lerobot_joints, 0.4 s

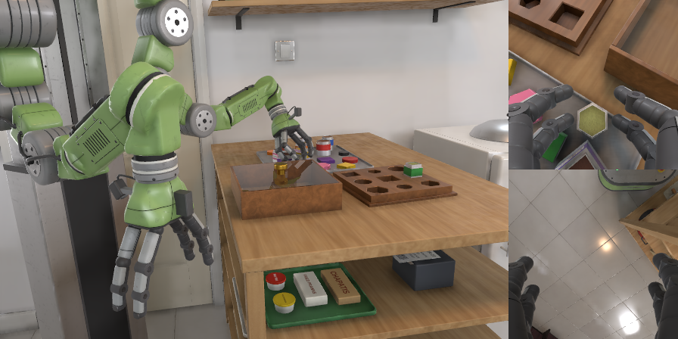R joints 10 -21 69 69 110 159 9, 451 -266 927, 0 0 -100, -1 100 0, 126, tips 18 -74 147, 18 74 147, -18 74 147, -18 -74 147. L joints 74 -24 65 66 88 -136 57, 317 504 910, 54 -20 -82, -35 -93 0, 44, tips 18 30 146, 18 -30 146, -18 -30 147, -18 30 147. Torso joints 730. Base. Camera 830 -648 1226, -49 83 -27, 87 50 -4
{"right_j1.pos": 10.5, "right_j2.pos": -21.3, "right_j3.pos": 69.1, "right_j4.pos": 69.0, "right_j5.pos": 110.1, "right_j6.pos": 159.1, "right_j7.pos": 9.2, "right_grip.pos": 100, "right_thumb_x.pos": 18.4, "right_thumb_y.pos": -73.8, "right_thumb_z.pos": 146.7, "right_index_x.pos": 18.4, "right_index_y.pos": 73.7, "right_index_z.pos": 146.7, "right_middle_x.pos": -18.4, "right_middle_y.pos": 73.7, "right_middle_z.pos": 146.7, "right_ring_x.pos": -18.4, "right_ring_y.pos": -73.7, "right_ring_z.pos": 146.7, "left_j1.pos": 74.2, "left_j2.pos": -24.1, "left_j3.pos": 65.3, "left_j4.pos": 66.1, "left_j5.pos": 87.8, "left_j6.pos": -136.1, "left_j7.pos": 57.2, "left_grip.pos": 35, "left_thumb_x.pos": 18.4, "left_thumb_y.pos": 29.8, "left_thumb_z.pos": 146.4, "left_index_x.pos": 18.4, "left_index_y.pos": -29.9, "left_index_z.pos": 146.4, "left_middle_x.pos": -18.4, "left_middle_y.pos": -30.2, "left_middle_z.pos": 146.5, "left_ring_x.pos": -18.4, "left_ring_y.pos": 30.4, "left_ring_z.pos": 146.7, "t1.pos": 730.3, "forward.pos": 0.0, "left.pos": 0.0, "turn_left.pos": 0.0}

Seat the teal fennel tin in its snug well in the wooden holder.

{"right_j1.pos": 10.4, "right_j2.pos": -21.2, "right_j3.pos": 69.1, "right_j4.pos": 68.9, "right_j5.pos": 110.1, "right_j6.pos": 159.1, "right_j7.pos": 9.2, "right_grip.pos": 100, "right_thumb_x.pos": 18.4, "right_thumb_y.pos": -73.8, "right_thumb_z.pos": 146.7, "right_index_x.pos": 18.4, "right_index_y.pos": 73.6, "right_index_z.pos": 146.7, "right_middle_x.pos": -18.4, "right_middle_y.pos": 73.6, "right_middle_z.pos": 146.7, "right_ring_x.pos": -18.4, "right_ring_y.pos": -73.6, "right_ring_z.pos": 146.7, "left_j1.pos": 74.1, "left_j2.pos": -24.1, "left_j3.pos": 65.3, "left_j4.pos": 66.2, "left_j5.pos": 87.7, "left_j6.pos": -136.0, "left_j7.pos": 57.3, "left_grip.pos": 26, "left_thumb_x.pos": 18.4, "left_thumb_y.pos": 23.9, "left_thumb_z.pos": 146.3, "left_index_x.pos": 18.4, "left_index_y.pos": -23.2, "left_index_z.pos": 146.4, "left_middle_x.pos": -18.4, "left_middle_y.pos": -23.0, "left_middle_z.pos": 146.5, "left_ring_x.pos": -18.4, "left_ring_y.pos": 23.2, "left_ring_z.pos": 146.7, "t1.pos": 730.3, "forward.pos": -0.2, "left.pos": 0.1, "turn_left.pos": 0.0}
